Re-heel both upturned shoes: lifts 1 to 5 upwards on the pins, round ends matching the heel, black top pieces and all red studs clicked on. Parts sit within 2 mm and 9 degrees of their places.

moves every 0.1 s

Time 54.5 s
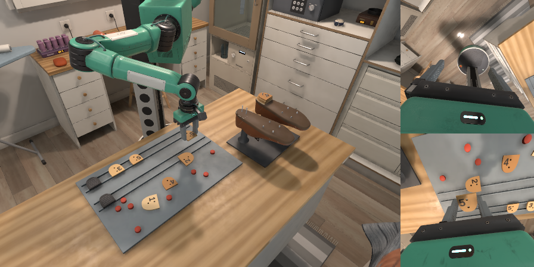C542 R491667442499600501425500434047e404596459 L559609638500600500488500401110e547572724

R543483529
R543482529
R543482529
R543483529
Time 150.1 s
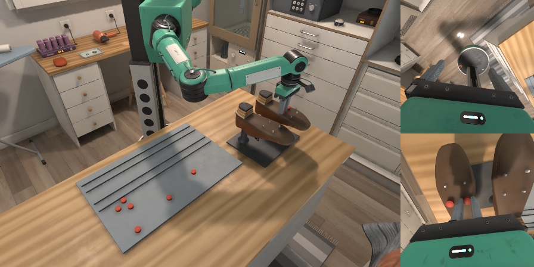C542 R584661468500600499427500432019e496621449 L559608639500600499488499401110e547571724

R502520498
hold
hold
hold
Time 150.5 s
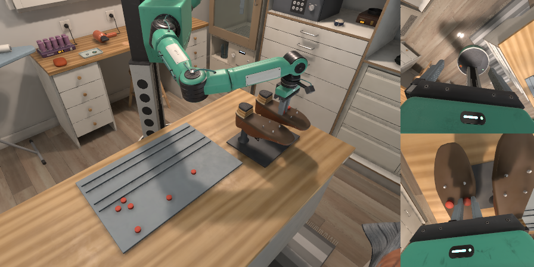C542 R584662468500600499427500431019e496621449 L559609639500600499488499401110e547571724

R501510498
R501505499
R501502499
R501500499
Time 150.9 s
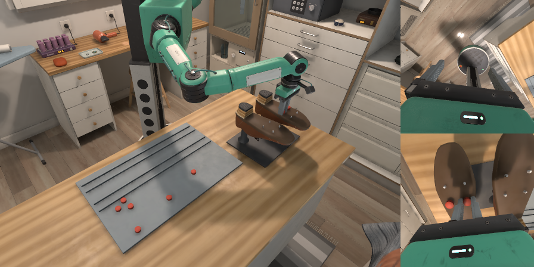C542 R584662468499600500427499431019e496621449 L559609638500600500488500401110e547572724

hold
hold
R502500499501501500511
hold
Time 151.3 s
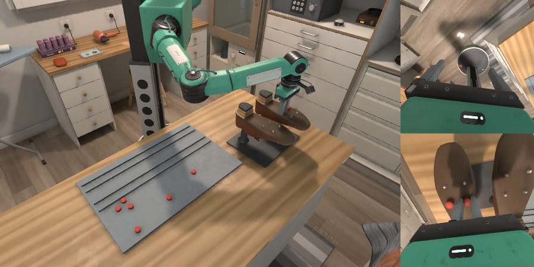C542 R584662468499600500427499432020e496621449 L559609638500600500488500401110e547571724

R502500499500500501500
R501502499
R501498498
R500490497
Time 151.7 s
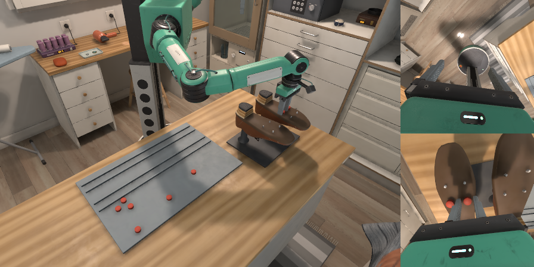C542 R584661468499600500427499432030e496621449 L559609638500600500488500401110e547571724

R490484493500500500505
R475484485
R462489477
R455495472
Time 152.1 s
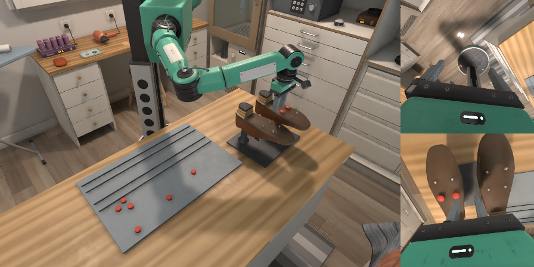C542 R575654463499600499427499432035e487618446 L559609638500600500488500401110e547571724

R452501471501500500500
R453503471
R453503471
R453504472
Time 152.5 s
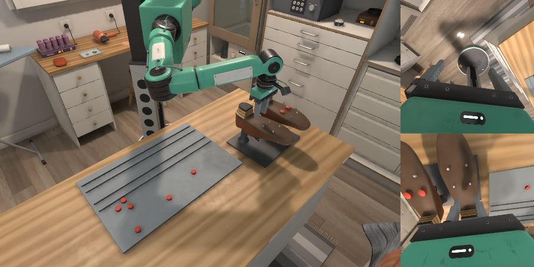C542 R554654452499600500427499432035e465614442 L559609638500600500488500401110e547571724

R453507472
R453510472
R454515472
R455519473e448484508
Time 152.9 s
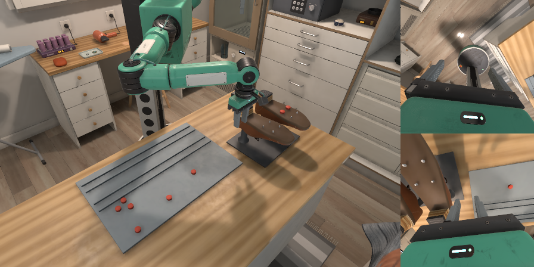C542 R534657441499600500427500432035e444607443 L559609638500600500488500401110e547572724

R456523474
R459526474
R459529474500500500500
R460530475
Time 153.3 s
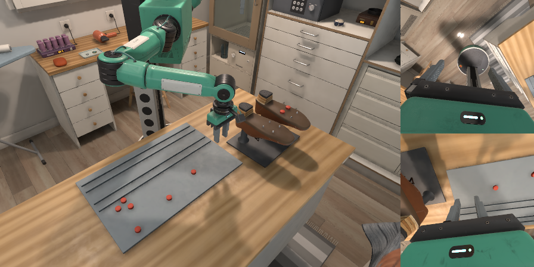C542 R516666431499600500427500432035e428601447 L559609638500600500488500401110e547572724

R460531475e465487514
R461533476e470490513
R464535477e473493512
R467536479
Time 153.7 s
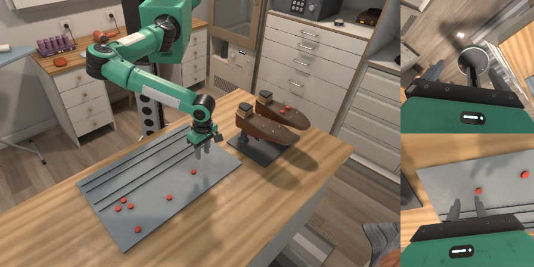C542 R498679422499600500427500432035e418598451 L559609638500600500488500401110e547572724

R477533485
R488527491
R497518496
R500510498
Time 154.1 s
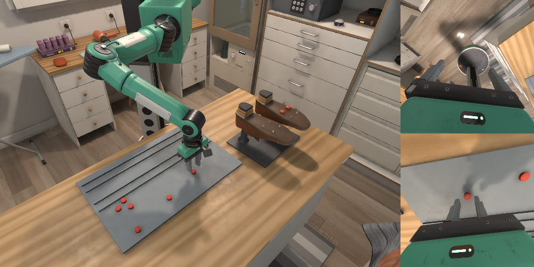C542 R492690418499600500427500432035e418598451 L559609638500600500488500401110e547572724

hold
hold
hold
R502507498
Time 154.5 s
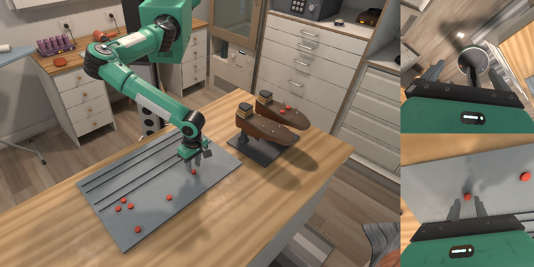C542 R492691418499600500427499432035e418598451 L559609638500600500488500401110e547572724

R502513498
R501515498
R501514499
R501509499
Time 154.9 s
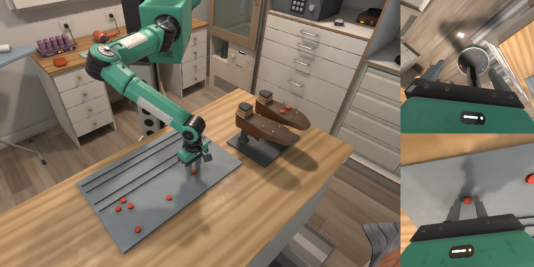C542 R492695418499600500427499432035e420599450 L559609638500600500488500401110e547571724

hold
hold
R501502498500500500475
hold
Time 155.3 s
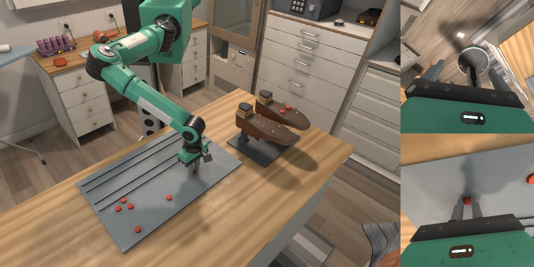C542 R492696418499600500427499432019e420599450 L559609638500600500488500401110e547571724

hold
R501503499
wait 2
R501494499
R502483499
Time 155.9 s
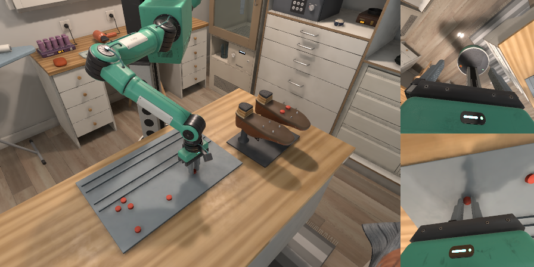C542 R492693418499600500427499432019e420598450 L559609638500600500488500401110e547572724

R508470502e483496508
R517462507
R527461512
R536464516501500500500
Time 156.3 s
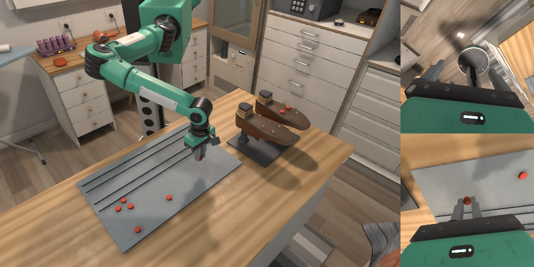C542 R500678422500600500427499432019e418598451 L559609638500600500488500401110e547572724

R542470518
R545474520
R546478521
R547479521
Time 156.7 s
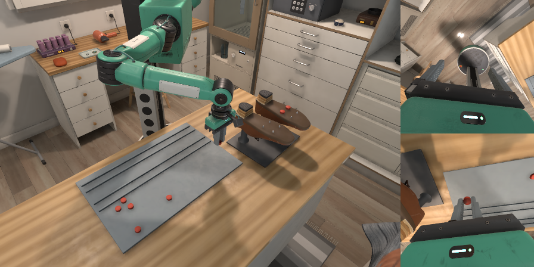C542 R518666430499600500427500432019e429601447 L559609638500600500488500401110e547572724

R547480521
R548480522
R549482522
R550483522
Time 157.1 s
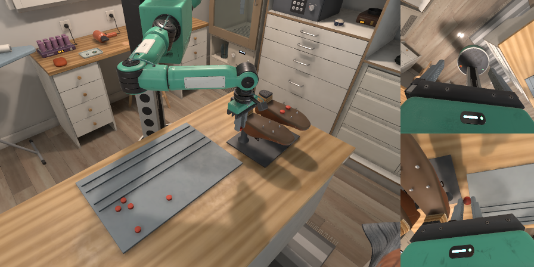C542 R539657440500600500427500432019e445608442 L559609638500600500488500401110e547571724

R549487522
R550490522
R551493523e549509502
R551496523e548506505
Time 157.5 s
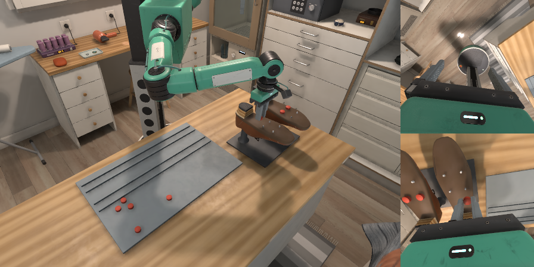C542 R559653449499600500427500432019e467614442 L559609638500600500488500401110e547571724

R552499523
R552501524
R553502524
R551502523
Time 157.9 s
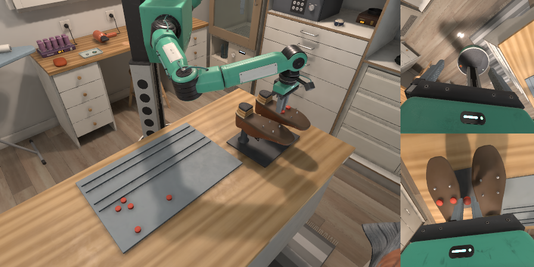C542 R581652460499600500427500432019e489617447 L559609638500600500488500401110e547571724

R549502522
R545502520
R535503515
R523504509
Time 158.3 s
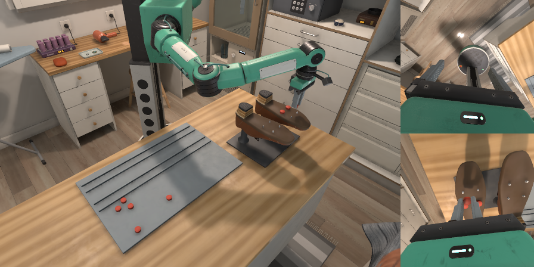C542 R597652467499600500427500432019e507618454 L559609638500600500488500401110e547571724

R512505503
R505506500
hold
hold
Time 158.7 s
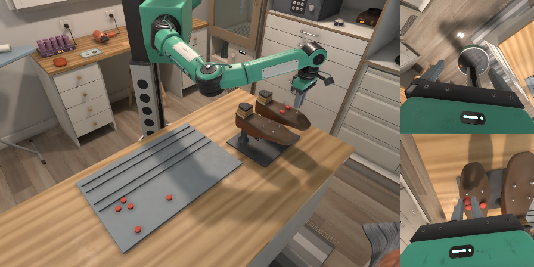C542 R599654468500600500427500432019e510619456 L559609638500600500487500401110e547571724

hold
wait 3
R502503499
hold
hold
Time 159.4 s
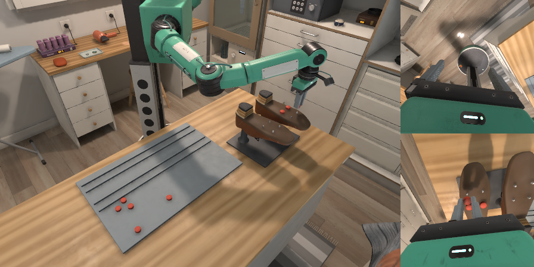C542 R599654468500600500427500432019e510619456 L559609638500600500488500401110e547571724

hold
R503507497
R504513495500500501500
R504516496
R503514497
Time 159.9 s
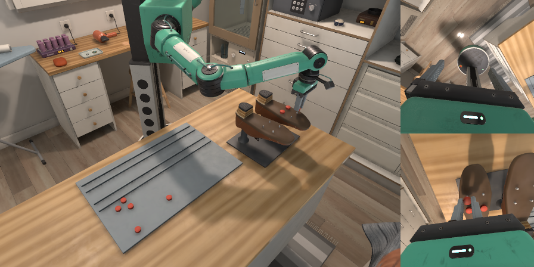C542 R600657467499600500427499432019e510620456 L559609638500600500488500401110e547571724

R501511498
R501509498
R501511499
R502514499
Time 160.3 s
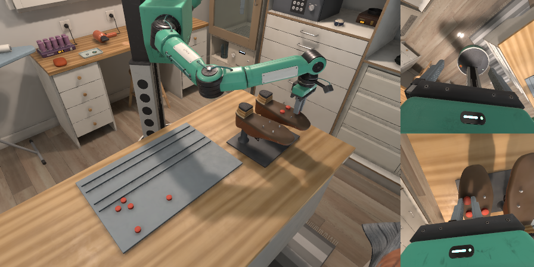C542 R599661467499600500427499432019e510621456 L559609638500600500488500401110e547571724

R502516498
R502519498
R502520498
hold
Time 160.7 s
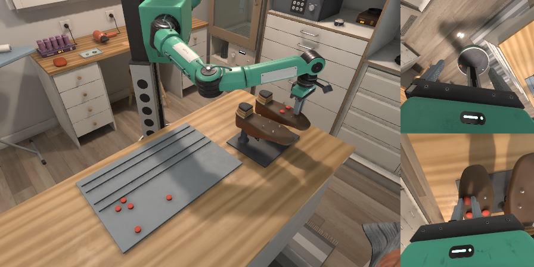C542 R600661467500600500427500432019e510621456 L559609639500600499488499401110e547571724

hold
R501511498
R501505498
R501501498
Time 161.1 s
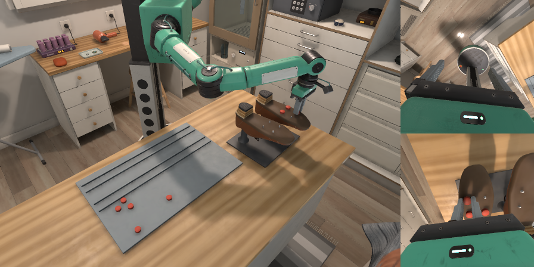C542 R600661467499600500427500432019e510621456 L559609638500600500488500401110e547572724

R501500498
R501499498
hold
hold
R501499498500500500510
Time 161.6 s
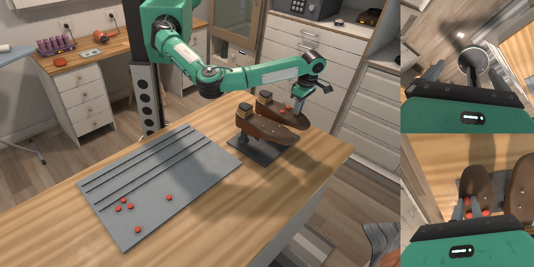C542 R600661467499600500427500431019e510621456 L559609638500600500488500401110e547571724

hold
hold
hold
R502502499
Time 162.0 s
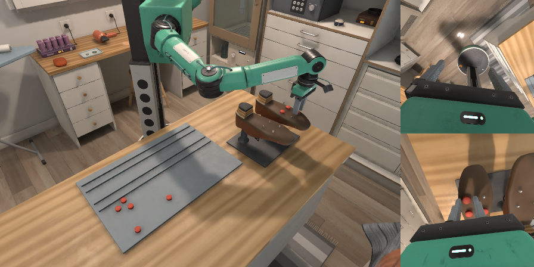C542 R599660467499600500427500432029e510621456 L559609638500600500488500401110e547571724

R501494498
R497485496500500500505
R482482487
R466486477
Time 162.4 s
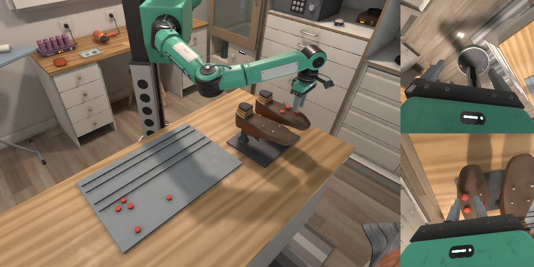C542 R597654465500600500427500431034e507619454 L559609638500600500488500401110e547571724

R456494469
R453500468
R453502468
R452502468
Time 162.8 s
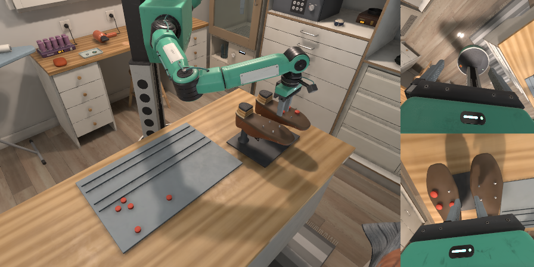C542 R577652453500600500427500432034e487617446 L559609638500600500488500401110e547571724

R452503468
R452505468
R452507467
R453510467
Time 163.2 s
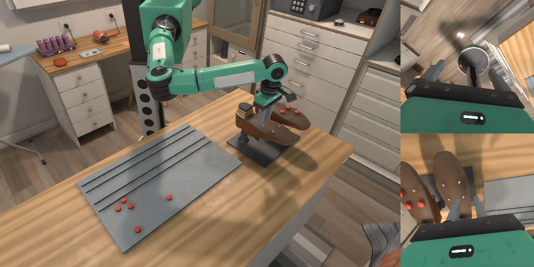C542 R556653441500600500427500432034e466614442 L559609638500600500488500401110e547572724

R453512468
R453515468
R453516468
R454518468
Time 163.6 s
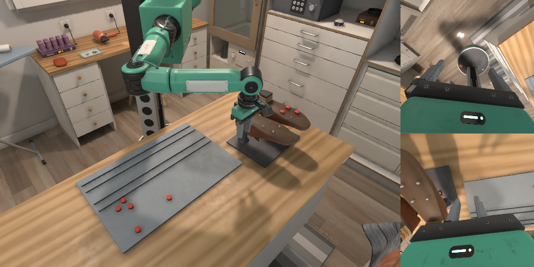C542 R535658428499600500427500431034e446608442 L559609638500600500488500401110e547572724

R455519469e454485508
R455520469e455488510
R454521469e459486511
R454521469e461486512
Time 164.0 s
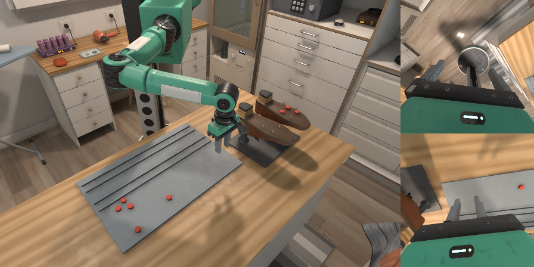C542 R516665416499600500427500431034e431603446 L559609638500600500488500401110e547572724

R455520469
R455519468
R454520468
R455520469
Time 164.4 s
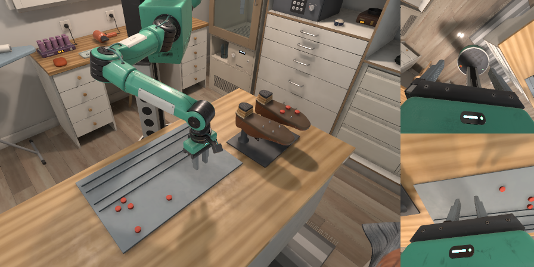C542 R496673404499600500427500431034e422599449 L559609638500600500488500401110e547572724

R455521469
R456522469e477496511
R459526471
R464528475
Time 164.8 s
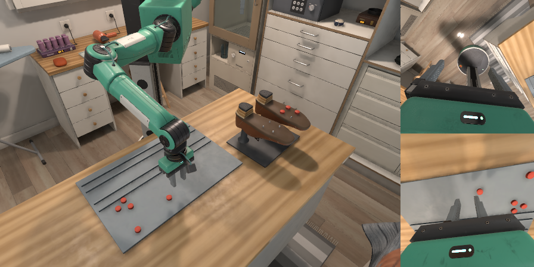C542 R477681392499600500427500431034e417599451 L559609638500600500488500401110e547572724

R477527483
R491523492
R499515497
hold
